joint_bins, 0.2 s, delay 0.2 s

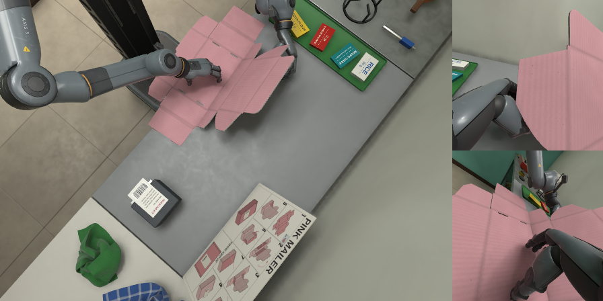R joints 60 56 -108 112 3 -25 62, 445 -45 33, 11 -4 -99, 48 88 2, 86, tips 17 -3 124, 28 98 126, 6 100 125, -17 98 121. L joints 33 49 -70 72 18 13 106, 631 142 50, 5 -82 -57, -100 -6 -1, 39, tips 18 -27 123, 26 -79 125, 6 -87 124, -16 -90 121. Torso joints 804. Base. Camera 767 -300 1011, -8 11 -99, 77 64 1

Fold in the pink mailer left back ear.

145 121 113 113 134 157 111 186 128 140 129 128 123 129 128 126 128 128 127 128 129 130 127 131 126 122 127 146 128 127 128 128 130 128 128 130 127 128 130 128 128 128 128 128
